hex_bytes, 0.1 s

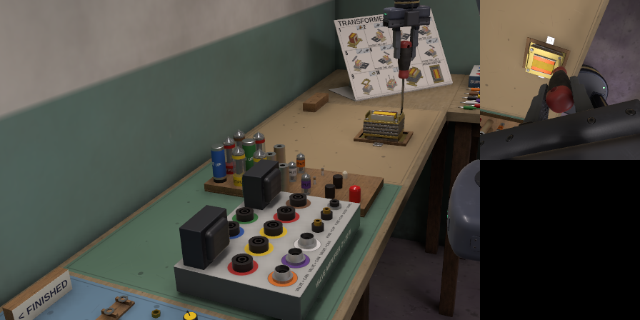R 426 294 1444, 0 100 -2, 99 0 12, 33. Base. Camera 1329, -2 37 93, 100 7 0

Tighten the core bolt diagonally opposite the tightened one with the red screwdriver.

80480E8018117FFAE3C97800800800
